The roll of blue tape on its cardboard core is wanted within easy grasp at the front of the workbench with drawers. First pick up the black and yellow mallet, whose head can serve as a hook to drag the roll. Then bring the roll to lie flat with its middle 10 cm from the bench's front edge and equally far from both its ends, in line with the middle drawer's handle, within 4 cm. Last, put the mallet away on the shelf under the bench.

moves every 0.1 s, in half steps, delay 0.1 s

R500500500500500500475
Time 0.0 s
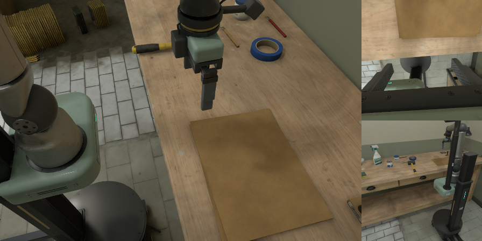C552 R508593347500600500525500403110e419520352

R498504510
R498510526501500497500
R496518549501502493500
R493524573502504490500
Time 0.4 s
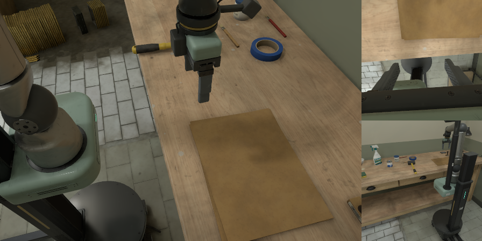C552 R508595351502600500524500403085e419520352

R491530588503504489500
R491532592504504487500
R491532597504502487500
R490532598503502487500
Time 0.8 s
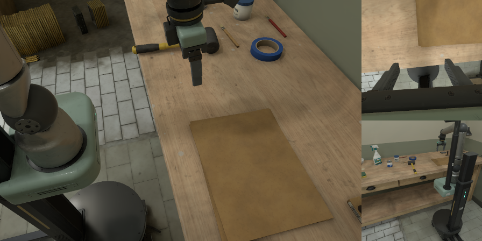C552 R506602370511599502522500402085e414520352

R491532597503504487500
R491532597504504487500
R491532597504504487500
R491532597503502487500
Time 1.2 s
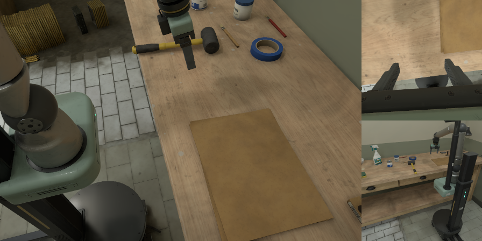C552 R504609392521598503519500402085e415520354

R491530597503502487500
R491532597503504487500
R491532597504504487500
R491534597504502487500
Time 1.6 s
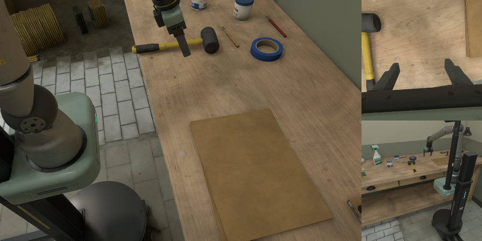C552 R502616414530595504516499401085e421520359

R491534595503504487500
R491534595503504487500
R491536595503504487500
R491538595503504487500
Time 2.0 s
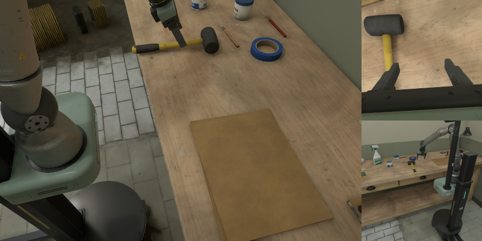C552 R500624435539592505513499401085e431523368

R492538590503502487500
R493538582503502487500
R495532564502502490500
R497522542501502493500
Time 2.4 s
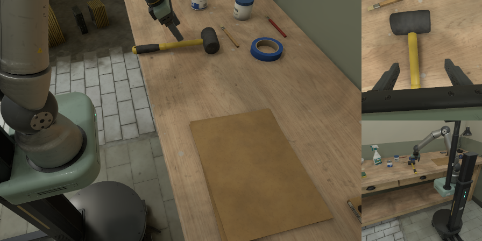C552 R499632455548588505511499401085e438528383

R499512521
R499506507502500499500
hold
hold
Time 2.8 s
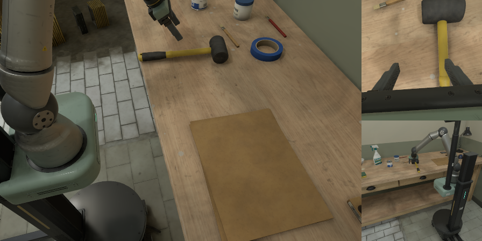C552 R498635459550587505510500401085e440531389

hold
R502500499
R508502489500502500500
R518506477500504500500
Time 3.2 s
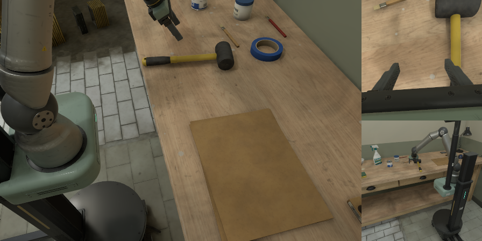C552 R499635459550587505510500401085e440531389

R530510462500506500500
R540516448500506500500
R546524440500508500500
R543534444500508500500
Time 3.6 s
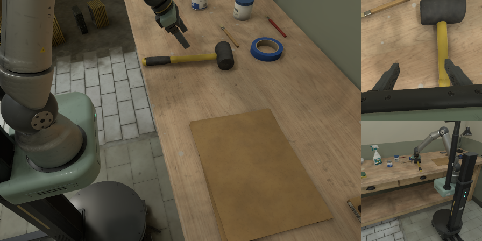C552 R506638449550587503506500400085e441530386

R528546463500506500500
R513552482
R504544495
R502530499
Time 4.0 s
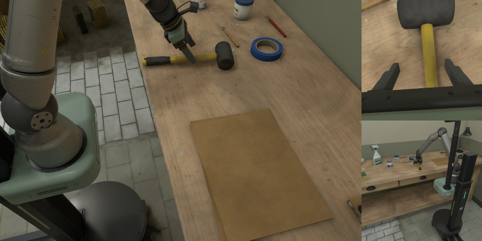C552 R511648442550587501502500400085e445533388

R498514501
hold
hold
hold
R507500492
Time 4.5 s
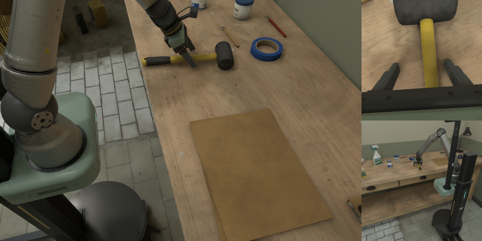C552 R511651442550587501502500400085e446534391

R513500482
R513500482
R511500486500498500500
hold
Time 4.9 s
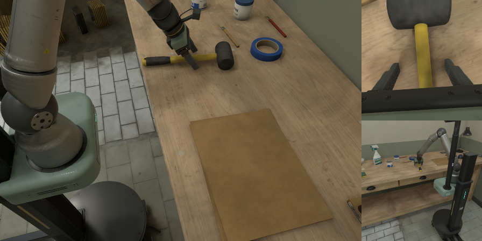C552 R513651439550587501502500400085e446534390

R503500496
hold
R500500500500500500460
R500500500500500500460
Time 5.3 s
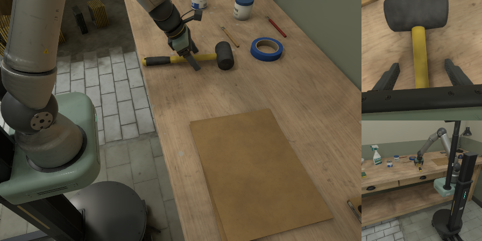C552 R514651438550587501503500400085e447534389

R500500500500500500460
R500500500500500500460
R500500500500500500460
R500502500500500500490
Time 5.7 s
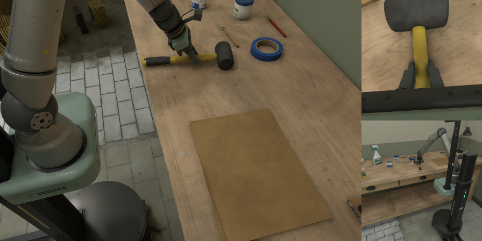C552 R514651438550587501503500400023e447534389

R500500500500500500490
R500500500500500500490
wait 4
R509492500
R522482502501498502500
R538468508501494502500
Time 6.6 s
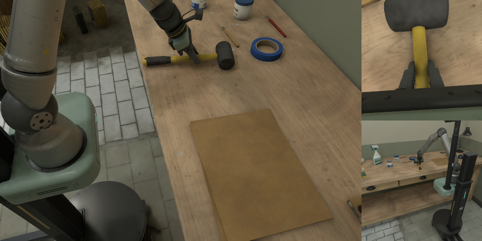C552 R515650438549587502503500400023e447534389

R549456515499488503500
R562456529499482503500
R575460540500478504500
R582466545498478505500
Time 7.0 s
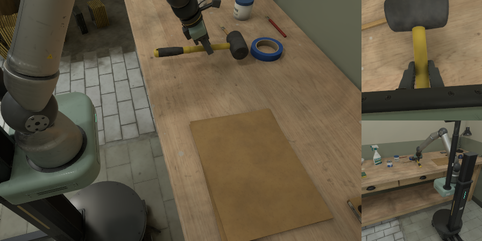C552 R527642443544589506514500401023e453535384

R584472544498478505500
R586480544498478505500
R588484540498478505500e577564501
R593488531498478505500e576572503
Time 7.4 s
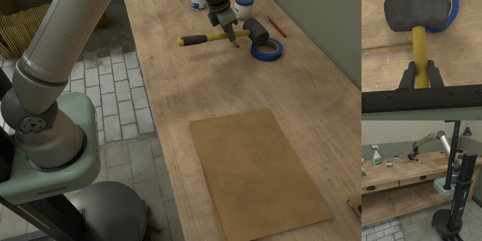C552 R546637453536593512532500405023e469545383

R598490519497478504500
R594492508497478504500
R591492493497480504500
R578492482499484503500
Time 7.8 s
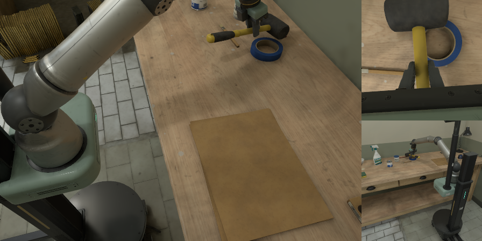C552 R567636456527595514548500412023e485563385

R561494479500486500500
R543492482499490498500
R528494488500494500500
R513496495
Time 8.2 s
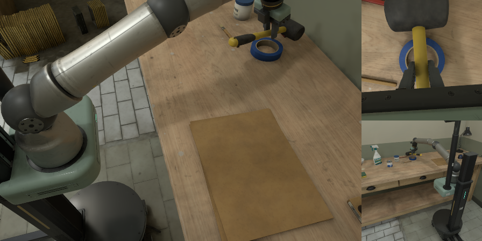C552 R579636452523596516557500418023e493578388

R506496499501500497500
hold
hold
R500510500
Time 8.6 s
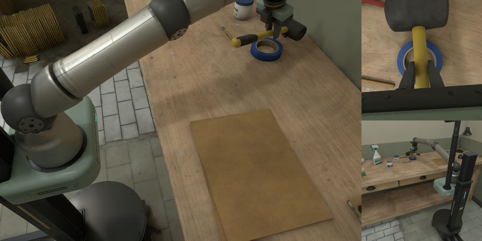C552 R580636451523596515557500418023e493580389

R500522500503500496500
R495528496
R488524490
R480514488
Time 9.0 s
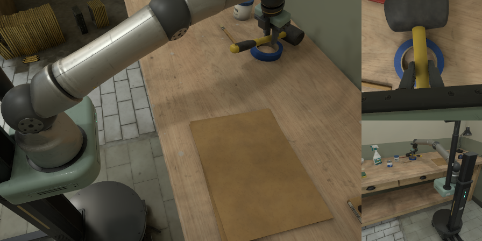C552 R579641451523596516557500418023e494579387

R476504483502502499500
R470498482502506499500
R466498482502510499500
R457496477502512499500
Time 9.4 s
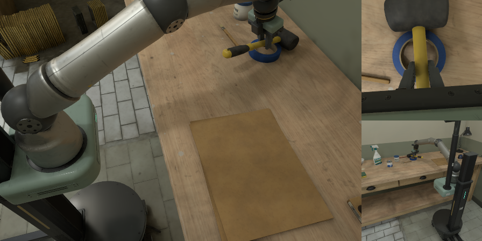C552 R573643447524596516554500416023e492571381

R446496474500516500500e473444474
R437496474500520500500
R433496474500520500500
R428496474502520499500
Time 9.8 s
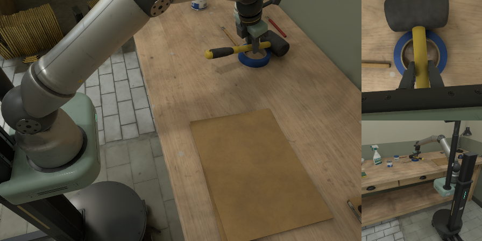C552 R561643441526596512542500409023e485558376

R427496477502520499500
R426496482500518500500
R426496484500516500500
R426496484500516500500
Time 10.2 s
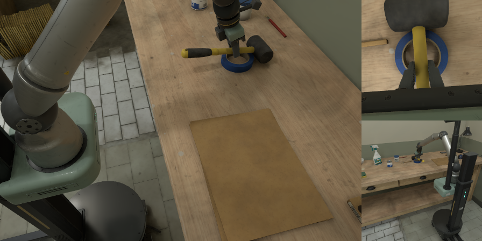C552 R544643437528596509528501404023e474546374

R425496485500514500500
R425496489499512498500
R423498490499512498500
R424498492500510500500
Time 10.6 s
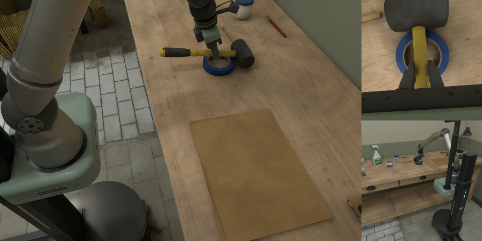C552 R527643434528596505517500401023e462537375

R426498491502510499500
R425496494501508497500
R423496495499506498500e459478494
R425496494500506500500e462480492
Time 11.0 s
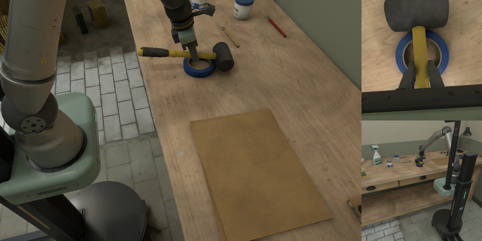C552 R510643432529596503510500400023e451531375

R429498494e459482494
R433498496
R443498498499502498500
R461496498
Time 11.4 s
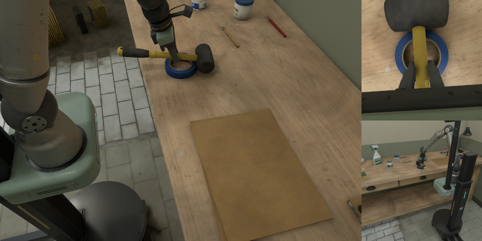C552 R495643431529596503507501400023e442527373

R472498499500500500500
R487498497
hold
hold
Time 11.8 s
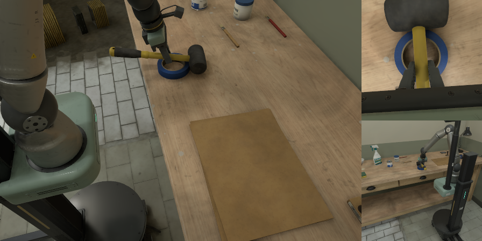C552 R490643431528596502507500400023e439525373

R503478501
R502460499
R489446492
R479442486
